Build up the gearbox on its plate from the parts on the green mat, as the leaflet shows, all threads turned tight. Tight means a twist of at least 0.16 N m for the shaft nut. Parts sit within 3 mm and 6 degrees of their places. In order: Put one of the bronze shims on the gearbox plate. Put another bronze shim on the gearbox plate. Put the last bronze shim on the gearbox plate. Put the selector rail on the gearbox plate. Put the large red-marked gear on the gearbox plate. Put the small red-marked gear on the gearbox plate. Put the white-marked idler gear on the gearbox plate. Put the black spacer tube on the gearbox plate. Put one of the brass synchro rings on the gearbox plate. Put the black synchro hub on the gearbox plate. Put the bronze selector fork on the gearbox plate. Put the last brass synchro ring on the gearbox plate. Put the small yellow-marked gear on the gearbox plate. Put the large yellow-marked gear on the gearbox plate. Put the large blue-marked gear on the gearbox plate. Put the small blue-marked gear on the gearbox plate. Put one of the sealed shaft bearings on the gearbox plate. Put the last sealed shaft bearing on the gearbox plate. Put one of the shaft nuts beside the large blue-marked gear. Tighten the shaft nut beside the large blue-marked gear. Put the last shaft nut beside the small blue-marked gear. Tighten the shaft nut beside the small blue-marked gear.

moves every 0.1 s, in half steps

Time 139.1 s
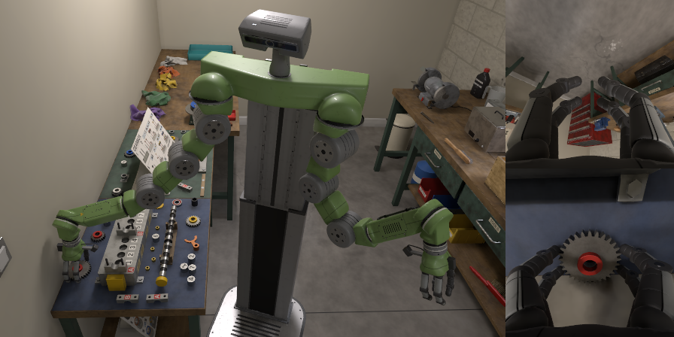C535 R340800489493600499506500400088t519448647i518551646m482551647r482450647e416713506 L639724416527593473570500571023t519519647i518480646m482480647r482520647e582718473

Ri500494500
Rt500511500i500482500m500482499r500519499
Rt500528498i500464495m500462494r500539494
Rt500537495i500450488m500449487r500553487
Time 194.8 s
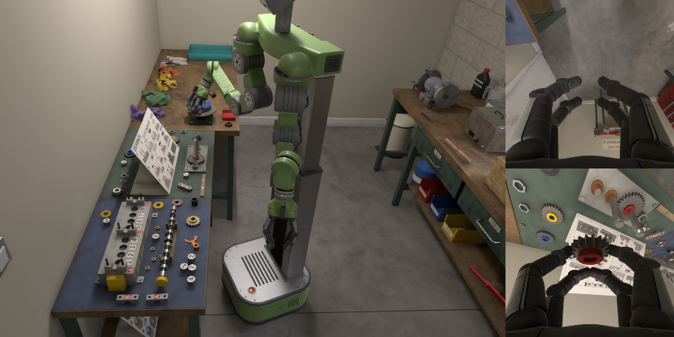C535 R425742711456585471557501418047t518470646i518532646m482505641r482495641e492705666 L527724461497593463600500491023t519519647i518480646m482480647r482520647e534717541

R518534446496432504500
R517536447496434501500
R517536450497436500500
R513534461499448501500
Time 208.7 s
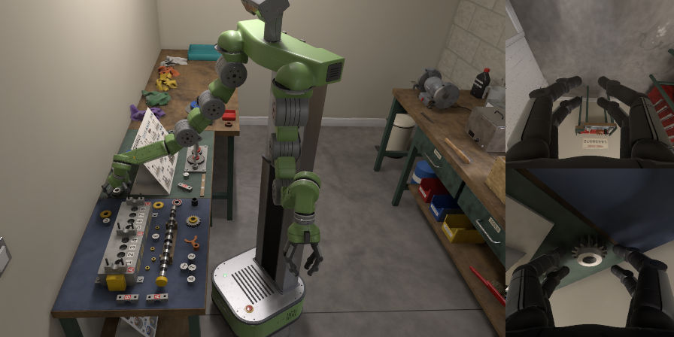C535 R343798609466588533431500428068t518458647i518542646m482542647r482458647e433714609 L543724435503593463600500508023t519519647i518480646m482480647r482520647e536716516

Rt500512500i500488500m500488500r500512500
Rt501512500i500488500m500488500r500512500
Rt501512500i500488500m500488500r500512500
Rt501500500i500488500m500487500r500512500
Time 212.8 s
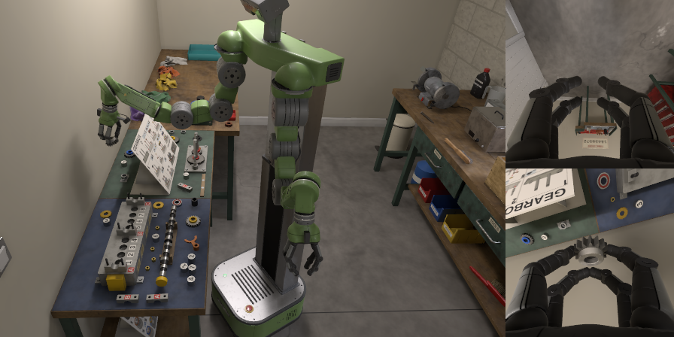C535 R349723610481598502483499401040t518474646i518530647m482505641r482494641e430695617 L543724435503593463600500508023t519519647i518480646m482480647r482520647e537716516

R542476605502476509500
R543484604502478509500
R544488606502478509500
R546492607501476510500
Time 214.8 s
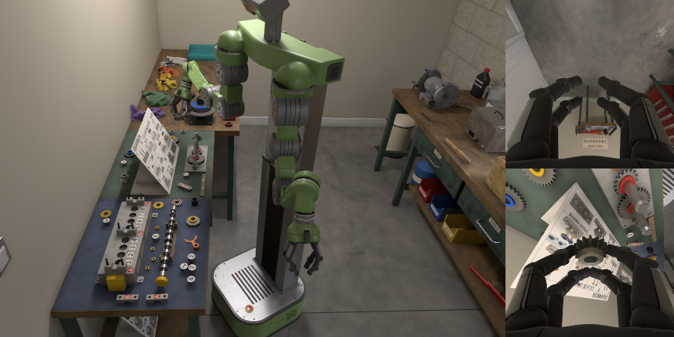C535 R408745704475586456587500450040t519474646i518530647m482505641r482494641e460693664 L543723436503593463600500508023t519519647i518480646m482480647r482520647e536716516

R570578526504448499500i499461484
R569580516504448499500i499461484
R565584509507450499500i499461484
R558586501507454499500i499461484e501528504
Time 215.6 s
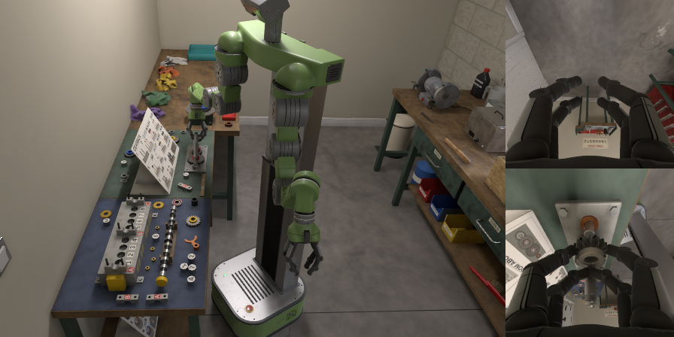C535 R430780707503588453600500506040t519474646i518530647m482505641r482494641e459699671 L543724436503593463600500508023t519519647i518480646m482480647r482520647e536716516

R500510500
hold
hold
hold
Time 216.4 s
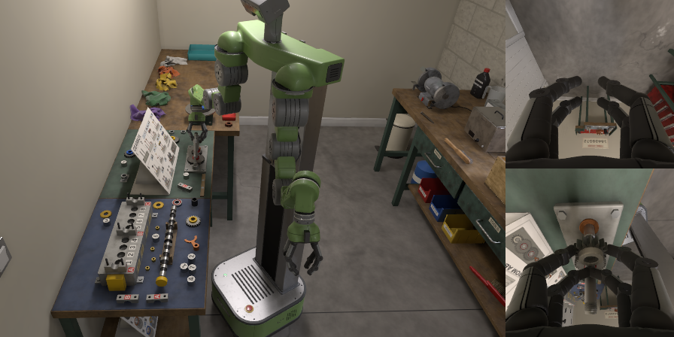C535 R430781707503588453600500505040t519474646i518530647m482505641r482494641e459700670 L543723436503593462600500508023t519519647i518480646m482480647r482520647e536716516

R501496499
hold
hold
R500514500496498498500
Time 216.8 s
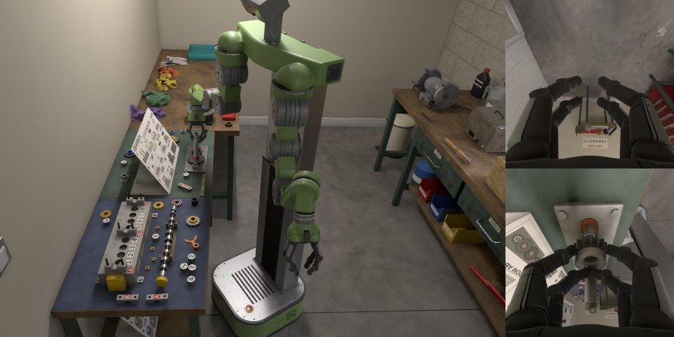C535 R430781707503588453600500505040t519474646i518530647m482505641r482494641e459700670 L543723436503593462600500508023t519519647i518480646m482480647r482520647e536716516

R499528501494496497500
R498526504496496498500
R500518503
R500516500
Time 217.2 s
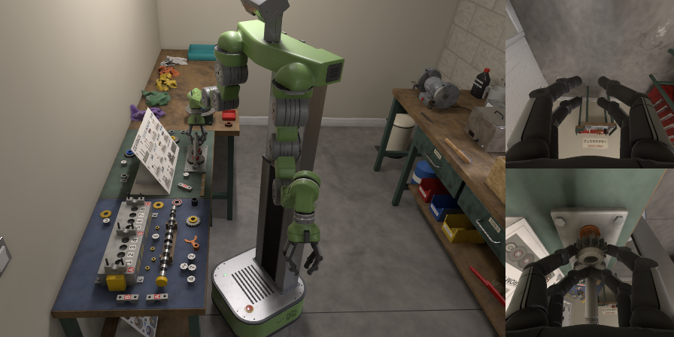C535 R430786707505586450600499508040t519474646i518530647m482505641r482494641e456700675 L543723436503593462600500508023t519519647i518480646m482480647r482520647e536716516

R501516499
R501516499
R501516499
R501518499
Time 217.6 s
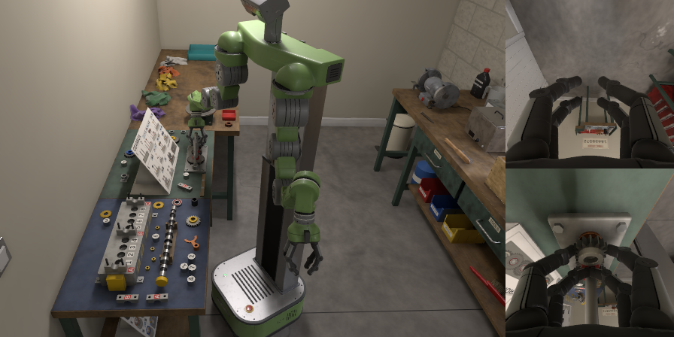C535 R430790707505587450600499508040t519474646i518530647m482505641r482494641e456701676 L543724436503593463600500508023t519519647i518480646m482480647r482520647e536716516

R501518499
hold
R501502499
hold
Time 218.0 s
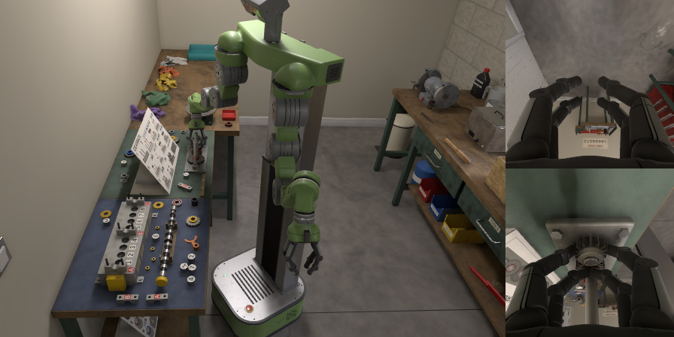C535 R430793707505587450600499508040t519474646i518530646m482505641r482494641e455702677 L543723436503593462600500508023t519519647i518480646m482480647r482520647e536716516

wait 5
Rt500524491i499464486m500484491r500516491
Rt500511497i500483496m500492497r500508497
Rt500499500i500500501m500500501r500500501
Rt500499500i500501500m500501500r500499500
Rt500499500i500501500m500501499r500499499
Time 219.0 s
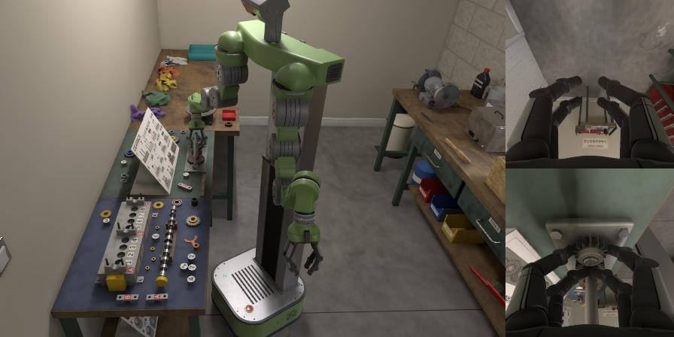C535 R430793707505587451600499508045t519471647i518533647m482507642r482493642e455702677 L543723436503593463600500508023t519519647i518480646m482480647r482520647e536716516

Rt500499500i500501500m500502499r500498499
R501500499t500497500i500503500m500503500r500497500
Rt500491499i500509499m500519503r500481503
Rt499487499i500512499m500525504r500475504
Rt499491500i500508500m500524504r500477504
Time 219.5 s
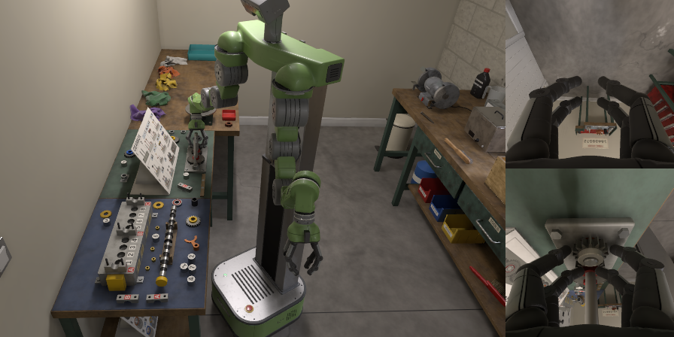C535 R430793707505587450600499508061t519463646i518540646m482521644r482478644e455702677 L543723436503593462600500508023t519519647i518480646m482480647r482520647e536716516

Rt500499500i500501500r500486502
Rt500504500i500496500m500507501r500493501
Rt500504500i500495500m500504500
Ri500495500m500502500
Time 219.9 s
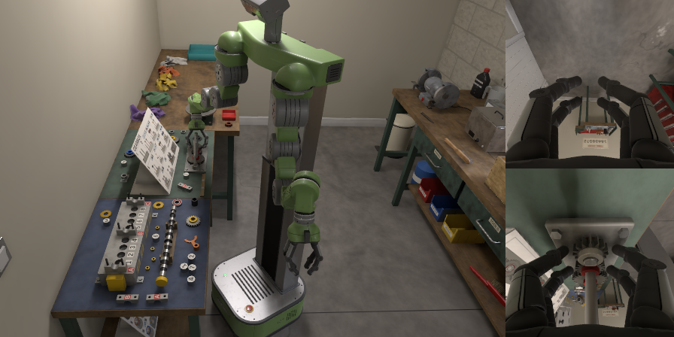C535 R430793707505587450600499508062t518462646i518540646m482535646r482465646e455702677 L543723436503593463600500508023t519519647i518480646m482480647r482520647e536716516

Rr500499500
R501490499e503504494
R501478499e505502490
R501468499e506500489
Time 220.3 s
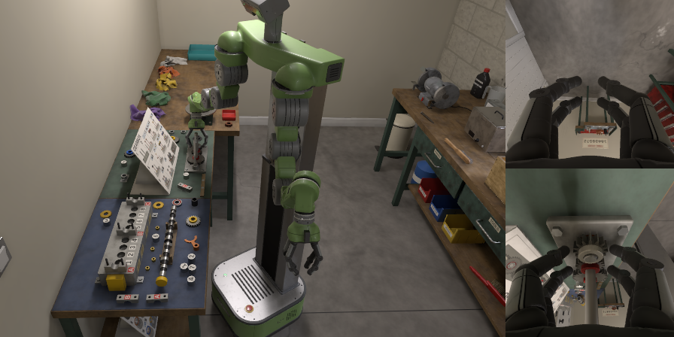C535 R430791707505587451600499508058t518463646i518537647m482536646r482464646e456702676 L543723436503593462600500508023t519519647i518480646m482480647r482520647e536716516

R501464499e505496490
R501474499e503496494
R501488499e500498500
Re500500503
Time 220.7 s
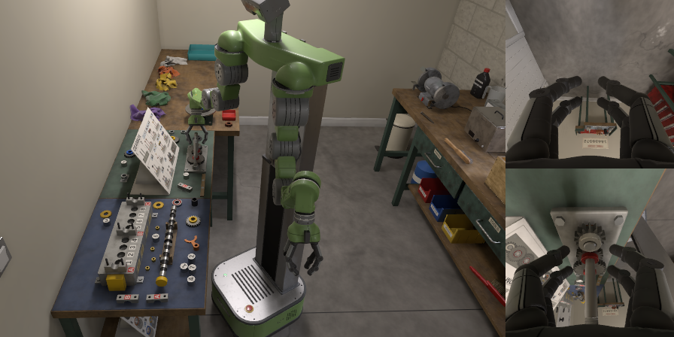C535 R430786707505587451600499508058t518463646i518537647m482536646r482464646e457702674 L543724436503593463600500508023t519519647i518480646m482480647r482520647e536716516

hold
Rt500501500i500499500m500499500r500501500
R494482503503502500500
R484460506511504501500t500508499i500488498m500488498r500512498
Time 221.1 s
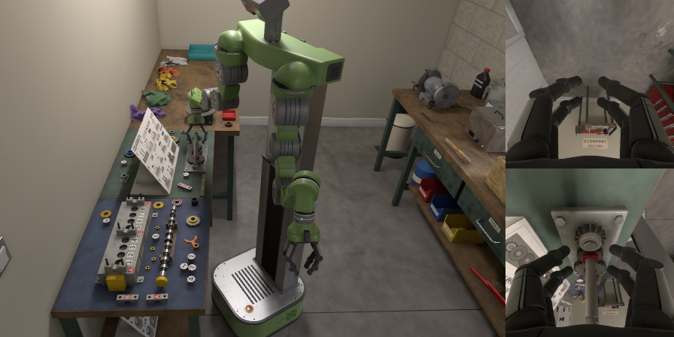C535 R429785707505587451600499507057t518464646i518537647m482536646r482464646e457701673 L543723436503593462600500508023t519519647i518480646m482480647r482520647e536716516

R471432510520504501500t500503500i500497500m500497500r500503500
R463412510525506501500t500507499i500490499m500491499r500509499
R459400508528508501500t500499501i500502501m500503501r500497501
R454398506528508501500
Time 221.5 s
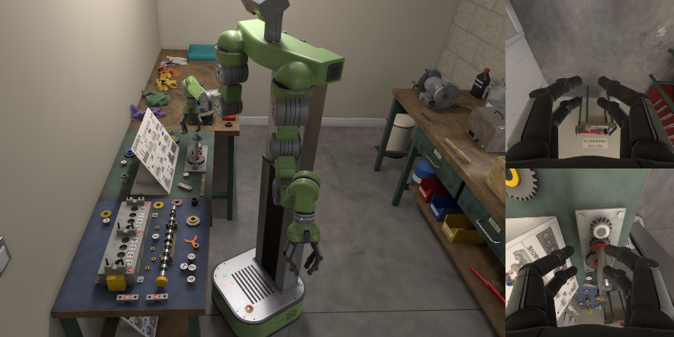C535 R421767710502595468600499502043t518470646i518529646m482528646r482472646e458700664 L543723436503593462600500508023t519519647i518480646m482480647r482520647e536716516

R453398505530506500500
R453398502530506500500
R452398498530506500500
R449400492531504499500
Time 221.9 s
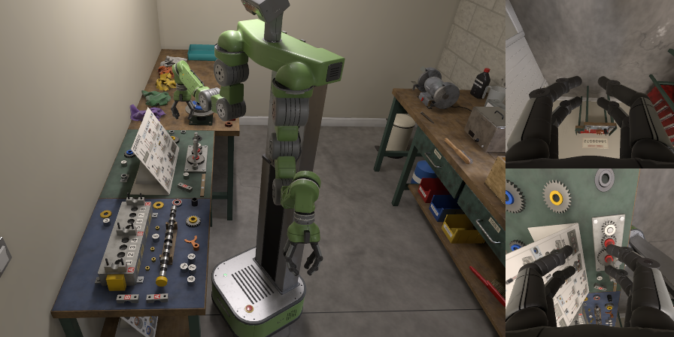C535 R411746712501600490600499497049t518468647i518532647m482532646r482468646e456695657 L543724436503593462600500508023t519519647i518480646m482480647r482520647e536716516

R450402483531504499500
R450402475533504500500
R449406465534502499500
R450412454534498499500
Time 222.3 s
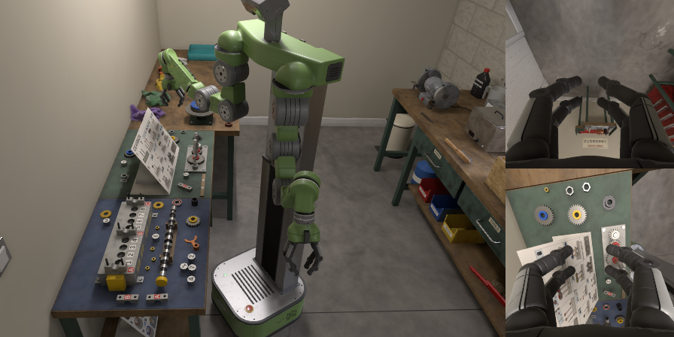C535 R400725707502599516600499495049t518468647i518532647m482532646r482468646e452690649 L543724436503593462600500508023t519519647i518480646m482480647r482520647e536716516

R454426437533496497500
R456440421531494499500e491494446
R462458408527492500500e497508446
R468474397521490500500e501520448 Le501500499
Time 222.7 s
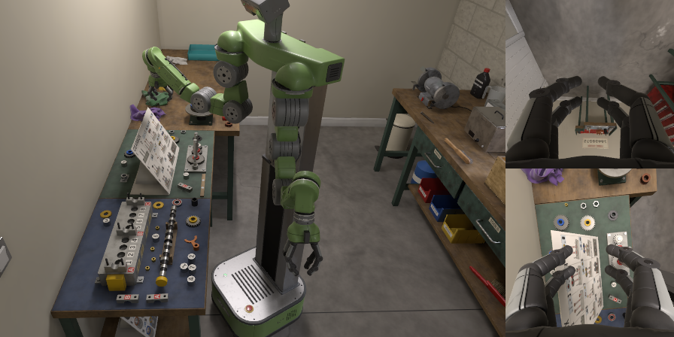C535 R389711691501592539600499499049t518468647i518532647m482532646r482468646e451688638 L543724435503593462600500508023t519519647i518480646m482480647r482520647e536716516

R475490393518488499500e508520449 Le500498500
R483502392516486499500
R488514392511486501500
R494522392508488500500
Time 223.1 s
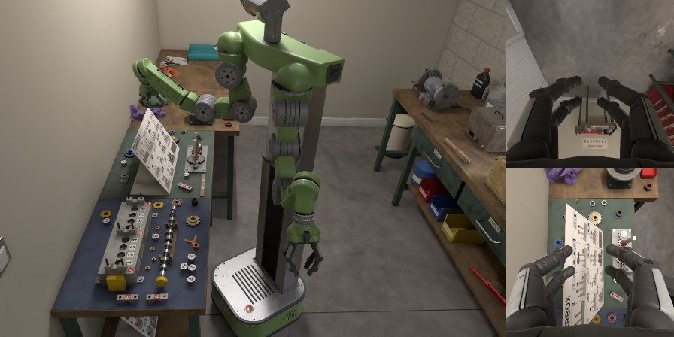C535 R384710668496586550600499508049t518468647i518532647m482532646r482468646e454692627 L543724435503593463600500508023t519519647i518480646m482480647r482520647e536716516

R498528394506488500500
R502532395503488500500
R506540397500488500500
R511544399500488500500
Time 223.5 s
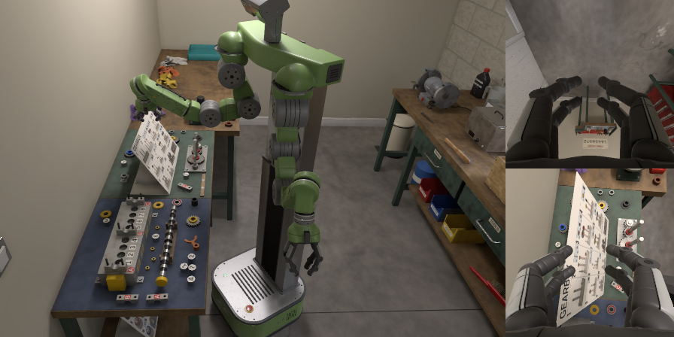C535 R384717645491584553599499517049t518468647i518532647m482532646r482468646e459696621 L543724435503593463600500508023t519519647i518480646m482480647r482520647e536716516

R516546402497490500500
R520548403496490498500
R524552408493492498500
R530556411492492497500
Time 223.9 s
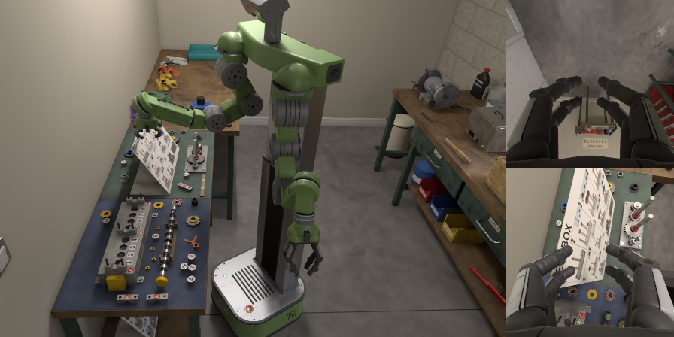C535 R388727623488585551597499524049t518468647i518532647m482532646r482468646e463700617 L543724435503593463600500508023t519519647i518480646m482480647r482520647e536716516

R535560414489494497500e520510492
R539562418487496498500e521504497
R547564427486498496500e523508501
R557568435483502494500
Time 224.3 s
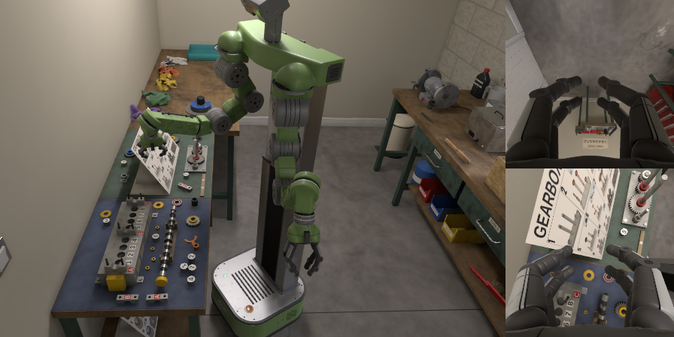C535 R396741605488589545596499528049t518468647i518532647m482532646r482468646e468702616 L543724435503593463600500508023t519519647i518480646m482480647r482520647e536716517

R564568442479504495500
R569570451479506495500
R573570461476508495500
R578570470475510493500
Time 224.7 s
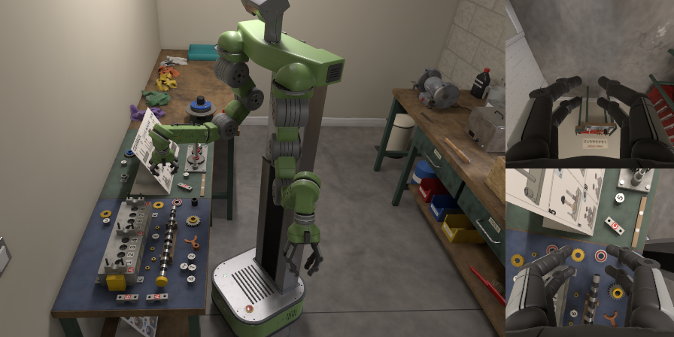C535 R410756593492594532597500524049t518468647i518532647m482532646r482468646e475710619 L543724435503593463600500508023t519519647i518480646m482480647r482520647e536716516

R583570479472512493500
R584568486472514493500
R585568493472516496500
R585568498472516496500
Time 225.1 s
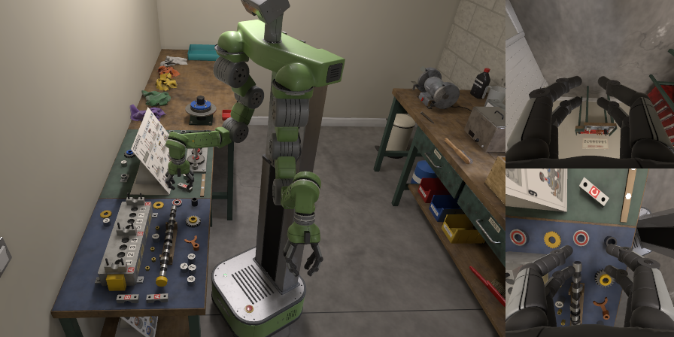C535 R429771588498599514599500514049t518468647i518532647m482532646r482468646e488719630 L543724435503593463600500508023t519519647i518480646m482480647r482520647e536716516

R572560505478514496500
R552548507482512498500
R529532506
R511514503494502500500
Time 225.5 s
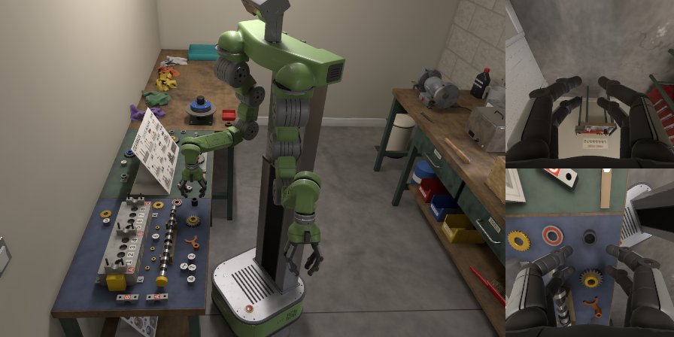C535 R441782588500600501600500506049t518468647i518532647m482532646r482468646e498721639 L543724435503593463600500508023t519519647i518480646m482480647r482520647e536716516

R500502500
hold
hold
hold
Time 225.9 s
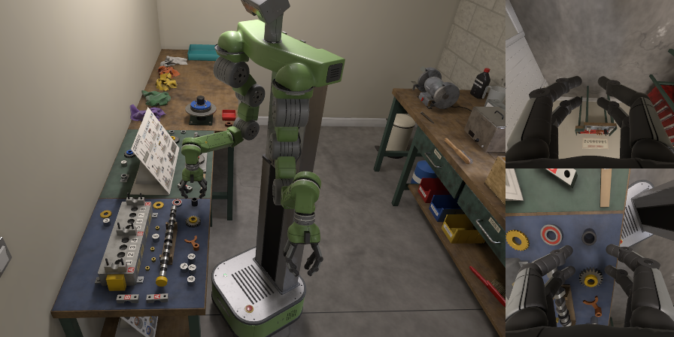C535 R441782588500600500600500506049t518468647i518532647m482532646r482468646e498721639 L543724435503593463600500508023t519519647i518480646m482480647r482520647e536716516

hold
R500500506
hold
hold
hold
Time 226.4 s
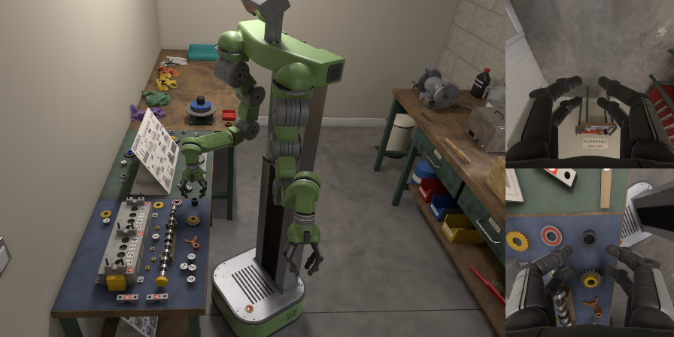C535 R441782588500600500600500506049t518468647i518532647m482532646r482468646e499721639 L543724435503593463600500508023t519519647i518480646m482480647r482520647e536716516

R500518503
R498538504
R498548504
R501548504501502499500
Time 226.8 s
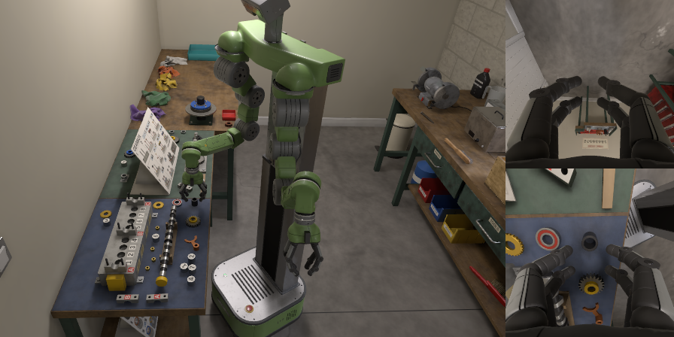C535 R440789589500600500600500506049t518468647i518532647m482532646r482468646e499722639 L543724435503593463600500508023t519519647i518480646m482480647r482520647e536716516

R500540503
R500530503
R500516503499500501500
hold
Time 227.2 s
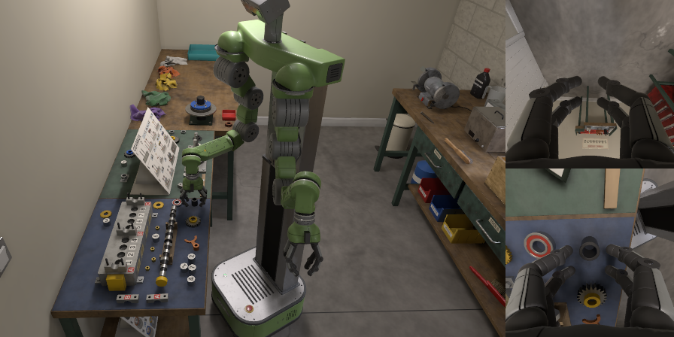C535 R440796589500600501600500505049t518468647i518532647m482532646r482468646e498723638 L543724435503593463600500508023t519519647i518480646m482480647r482520647e536716516

hold
hold
Rt500506500i500494500m500495500r500505500
Rt500511500i500489500m500489500r500511500
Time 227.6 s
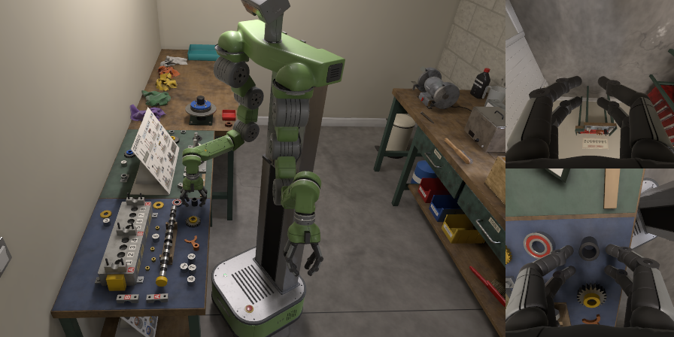C535 R440795589500600500600500505043t518470647i518530647m482530646r482470646e498723639 L543724435503593463600500508023t519519647i518480646m482480647r482520647e536716516

Rt500512500i500488500m500488500r500512500
Rt500512500i500488500m500488500r500512500
Rt500512500i500488500m500488500r500512500
Rt500503499i500495498m500497499r500503499
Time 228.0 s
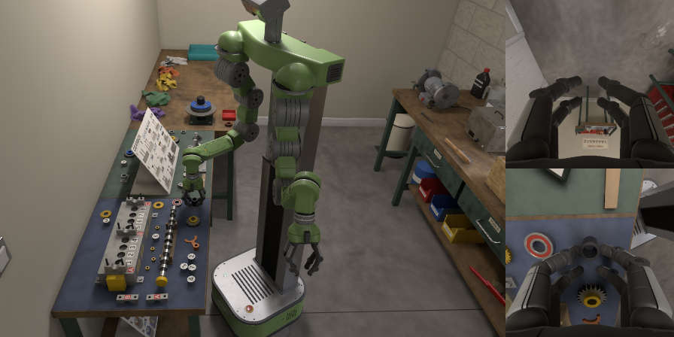C535 R440795589500600500600500505025t518480648i518522648m482516647r482484647e498723639 L543724435503593463600500508023t519519647i518480646m482480647r482520647e536716516

Rt500509495i500485493m500491495r500510495
Rt500515492i500476488m500484491r500516491
R500498500t500518492i500475489m500483492r500517492
R499494501t500520493i500474490m500487495r500513495
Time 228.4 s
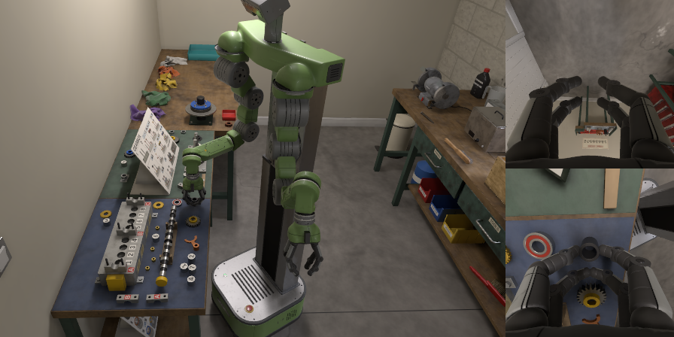C535 R440795589500600500600500505024t518480646i518520646m482506641r482494641e498723639 L543724435503593463600500508023t519519647i518480646m482480647r482520647e536716516

R499488501t500517494i500478492m500494498r500506498
R501484501t500511496i500485495m500501501r500499501
R501486501t500508497i500487496m500504502r500496502
Rt500509497i500485495m500502501r500498501
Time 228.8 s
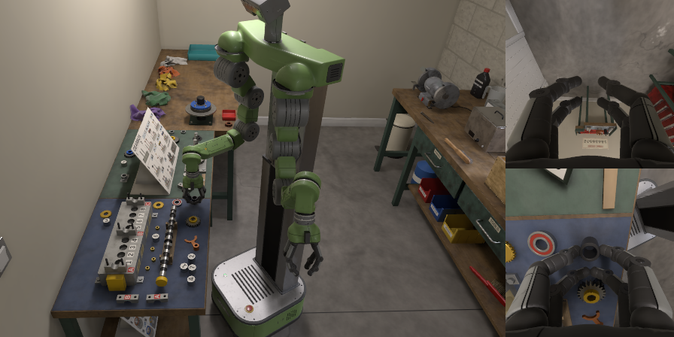C535 R440793589500600500600500505025t518480647i518521647m482508643r482492643e498723639 L543724435503593463600500508023t519519647i518480646m482480647r482520647e536716516

Rt500512496i500483494m500498499r500502499
Rt500514495i500481493m500495498r500505498
Rt500516494i500478492m500493497r500507497
R497496500501502499500t500518493i500475490m500491496r500509496
R494492500504506499500t500519492i500473489m500490495r500510495
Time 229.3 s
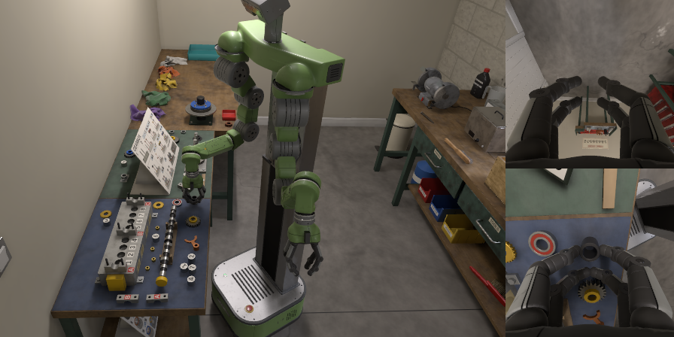C535 R440792589501600501600499504024t518481647i518521646m482506642r482494642e498723638 L543724435503593463600500508023t519519647i518480646m482480647r482520647e536716516

R489486502508514500500
R484480503514520501500
R477472505518528499500
R470466506521536497500
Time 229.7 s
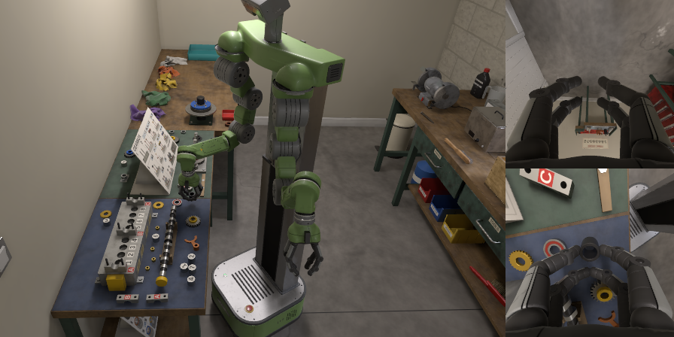C535 R436787590502599512599500486024t518481647i518520646m482506642r482494642e493724635 L543724435503593463600500508023t519519647i518480646m482480647r482520647e536716516

R464462508524542494500
R461458511526544493500
R458458514524546491500
R455458519523548490500
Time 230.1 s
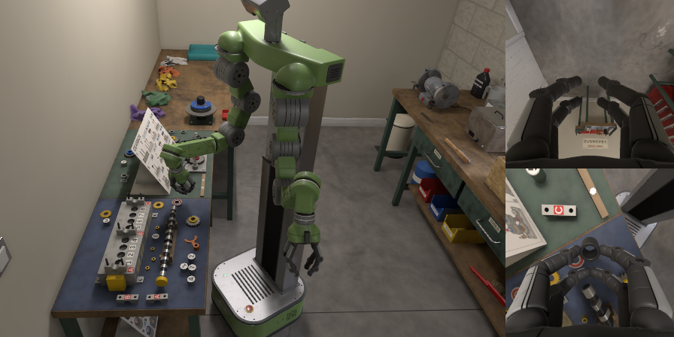C535 R428779593515595527589499454024t518481647i518520646m482506642r482494642e482722624 L543724435503593463600500508023t519519647i518480646m482480647r482520647e536716516

R452456527522550488500e431446454
R450456534520552487500e430428461
R447458548515554487500e430428474
R443460565510556491500e434434490
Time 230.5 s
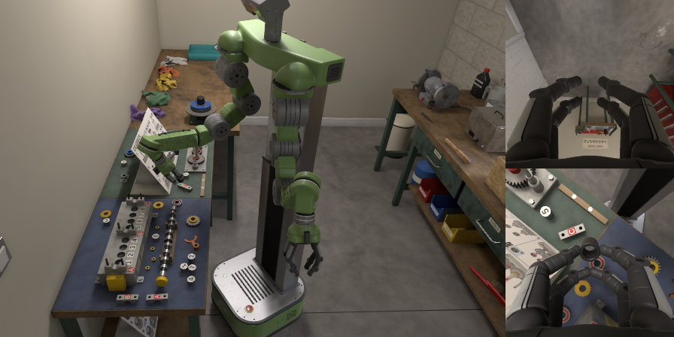C535 R417769601535589528564499423024t518481647i518520646m482506642r482494642e466709616 L543724435503593463600500508023t519519647i518480646m482480647r482520647e536716517

R444466581503550497500e450448507
R450474594497542506500e472466523
R460482601495532513500e496478528
R471488605493520520500e514490530
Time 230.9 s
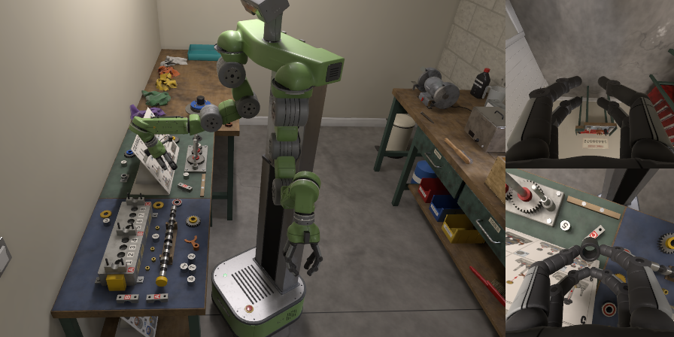C535 R407764621537592515539499408024t518481647i518520646m482506642r482494642e459700620 L543724435503593463600500508023t519519647i518480646m482480647r482520647e536716517

R479488605492510524500e530502527
R486486607492502526500
R495482607490492528500
R505478606490484525500
